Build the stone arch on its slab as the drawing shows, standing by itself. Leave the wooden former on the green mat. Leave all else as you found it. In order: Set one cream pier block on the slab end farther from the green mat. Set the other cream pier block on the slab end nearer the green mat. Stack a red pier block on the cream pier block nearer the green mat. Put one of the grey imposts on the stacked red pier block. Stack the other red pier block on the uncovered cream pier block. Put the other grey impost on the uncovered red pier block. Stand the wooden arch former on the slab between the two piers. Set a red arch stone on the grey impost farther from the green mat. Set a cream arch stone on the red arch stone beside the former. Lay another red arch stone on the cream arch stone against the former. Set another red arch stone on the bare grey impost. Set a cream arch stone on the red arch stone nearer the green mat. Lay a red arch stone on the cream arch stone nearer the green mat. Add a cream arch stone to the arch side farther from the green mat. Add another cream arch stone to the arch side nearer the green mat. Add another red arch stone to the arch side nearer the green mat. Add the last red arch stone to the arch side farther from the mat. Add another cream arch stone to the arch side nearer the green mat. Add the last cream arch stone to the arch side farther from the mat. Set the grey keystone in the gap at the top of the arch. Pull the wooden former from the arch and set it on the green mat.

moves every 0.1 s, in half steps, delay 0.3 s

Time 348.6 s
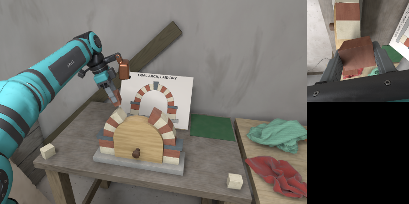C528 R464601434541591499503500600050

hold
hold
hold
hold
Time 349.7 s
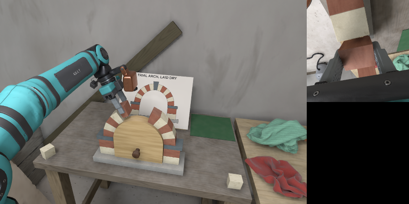C528 R470609431545589491521500598050

R502506498
R503514497498500498500
R503520497
R504518499
R500512500
R498508498
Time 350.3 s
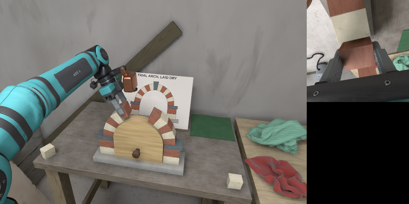C528 R470611431546588490521500598050

hold
hold
hold
R500500498500500500516
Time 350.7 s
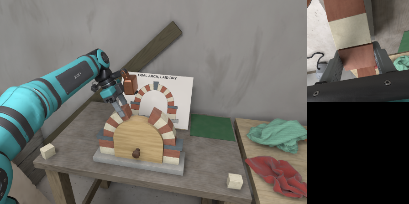C528 R471613431546588490521501598050

hold
hold
hold
R498496498
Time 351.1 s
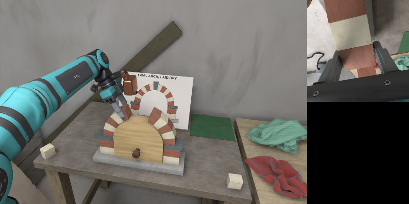C528 R470614431546588489521501598066

R492484500
R482466502
R462442504502508500500
R438424505502520502504
R404424502503534505500
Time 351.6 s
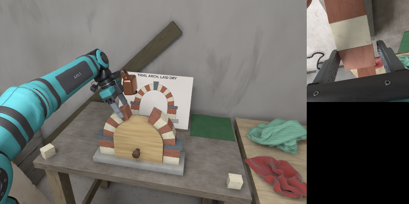C528 R469612431546588489521501598066

R379440501502542510500
R360472498505540515500
R352500497507532519500
R351526493510520522500
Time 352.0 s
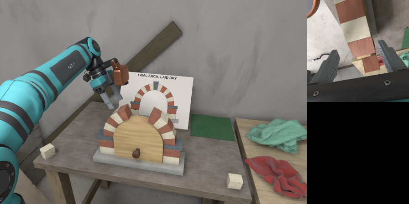C528 R457601432542589485534500594070

R352544494511512523500
R357558493510504524500
R360570493511502526500
R366578493512500526500
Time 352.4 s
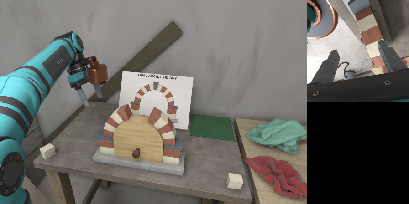C528 R434603432531594484547499588070

R370584496512500526500
R375590496512502523500
R380596497511504521500
R384602497512508521500
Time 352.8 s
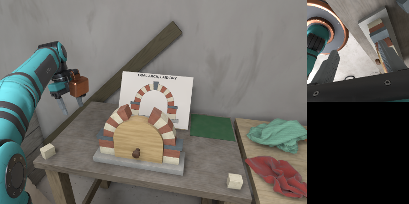C528 R412615431520598490548500588070

R391606497511510519500
R398614498510512517500
R407618497509512516500
R423618497507510515500
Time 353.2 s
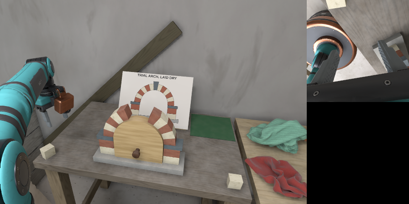C528 R393630431509599495551499586070

R442612499505510511500
R463590498
R480566499503504505500
R492536498
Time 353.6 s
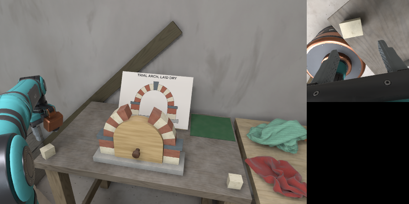C528 R380649431502600499556500583070

hold
hold
hold
hold
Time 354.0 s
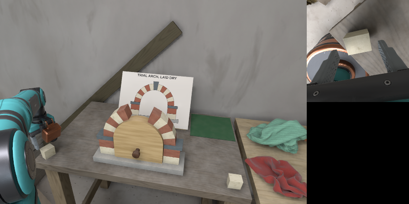C528 R378658431500600500557500582070

R500514497
R500532497
R500546497
R502548499
R502542499
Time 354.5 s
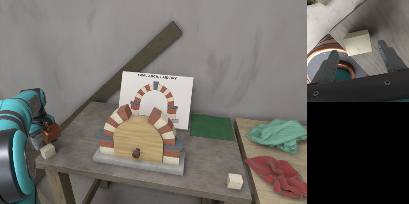C528 R378659431500600500557500582070

R502534499
R500524497
R500514497
R499506498
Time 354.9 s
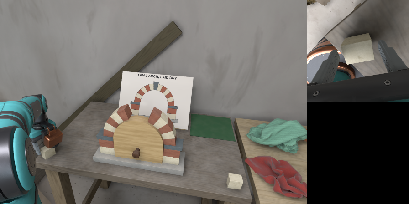C528 R378666431500600500557500582070

hold
hold
R502498499500500500471
hold
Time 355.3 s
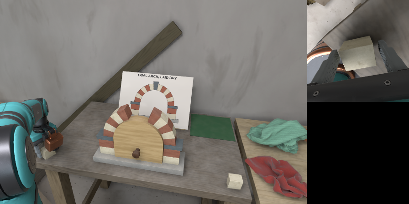C528 R377669431500600500557500582070

hold
hold
R502494499
R502480499
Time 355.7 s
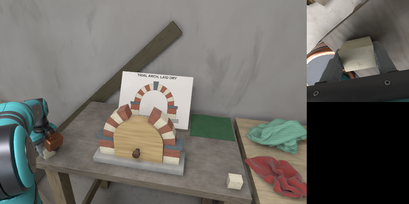C528 R377669431500600500557500582050

R505460497
R518424497500496500500
R537394496501494502500
R563376496501490502500
R583374495501488502500
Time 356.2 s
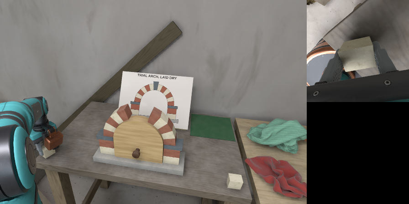C528 R378665431500600500557500582050

R598380493501486502500
R607388494501486502500
R614392495504488502500
R617396495504488502500
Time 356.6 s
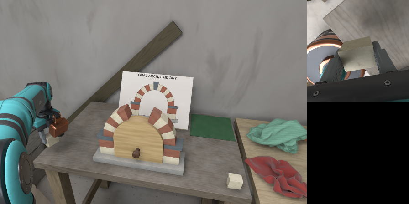C528 R389645430498600500552501586050

R620400493504490503500
R623402493502492504500
R625406494502494504500
R627406495503496505500
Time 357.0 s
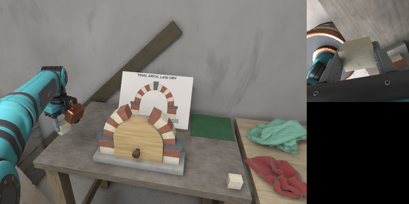C528 R407629430496600502546500589050

R627408496504500505500
R628410494504502505500
R631416495504504505500
R633420495503504507500
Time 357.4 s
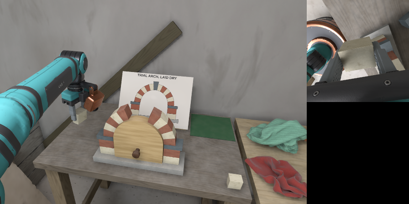C528 R427614429492600503543501590050

R636426496504504507500
R641432497504502509500
R644446497504494509500
R648462495505486509500
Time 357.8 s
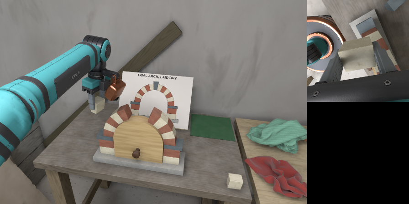C528 R448601429488599506545500589050

R648486493504474509500
R648510490504466509500
R631540490503460507500
R609562489502462506500
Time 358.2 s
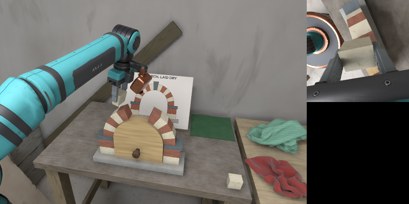C528 R471594428482598507539500592050

R573566492501472504500
R544556493500484502500
R520534496
R506516497
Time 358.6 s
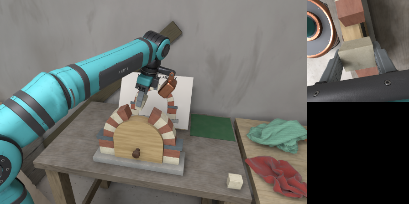C528 R490602427477597505520500598050

hold
hold
hold
R498508498
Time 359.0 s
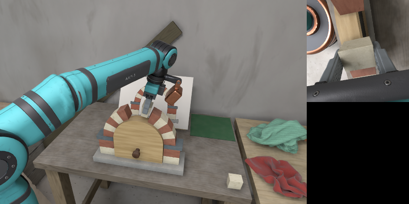C528 R492606427476597504517500599050

R498516498498500502500
R498522498
R500520498
R502514498
R501508496
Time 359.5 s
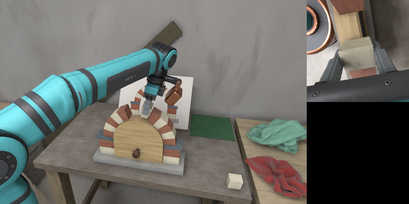C528 R492608427476597504517501599050

hold
hold
R500498498
hold
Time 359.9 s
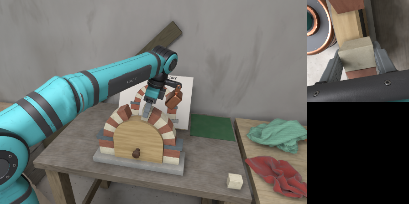C528 R492611427475597503517501599050

hold
R500500498500500500516
hold
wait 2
R500488498
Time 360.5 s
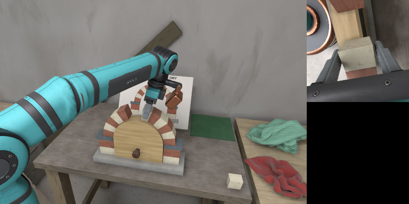C528 R493611427475597503517501599066

R504474497
R515446495502496500500
R531418491502486498500
R556404482501470496504
R583412473499448492500
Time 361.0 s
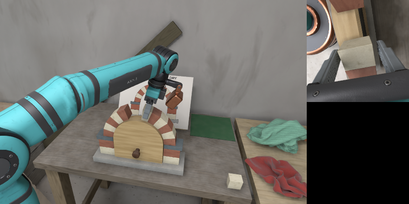C528 R493609427475597503517501599066

R609440464499432490500
R626472455500424490500
R633502447503426490500
R635526443504432490500
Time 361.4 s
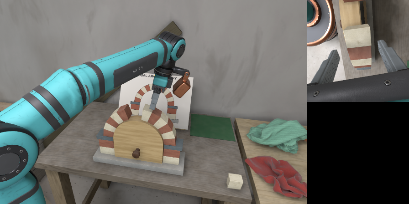C528 R503596424478597500499500600070

R632544443503440490500
R630558444504446491500
R626568445503450493500
R623574445504454493500
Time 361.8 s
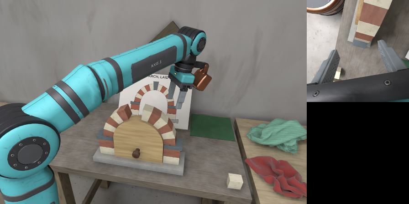C528 R524596417484599494461500592070

R617580446504454493500
R614584445504454491500
R609590449505454491500
R607596450506452491500
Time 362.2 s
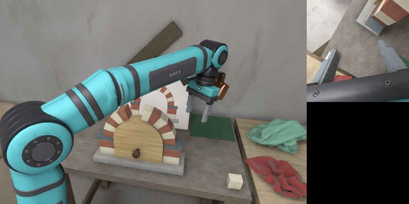C528 R544607409489599492437499578070

R601600451507450493500
R596608454508446494500
R589612456508444494500
R581618460509446495500
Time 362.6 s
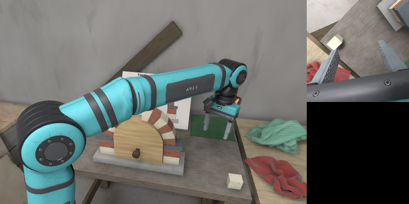C528 R562621401495600493420500560070

R568622465509450496500
R554620472507458497500
R536604480505470496500
R520578489503482497500
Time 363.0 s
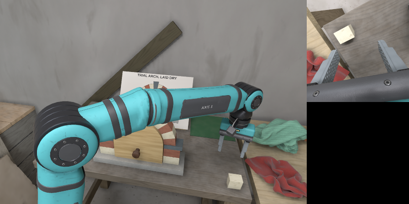C528 R576639394498600497406499533070

R509548494
R501522496
hold
R498500498500500500500
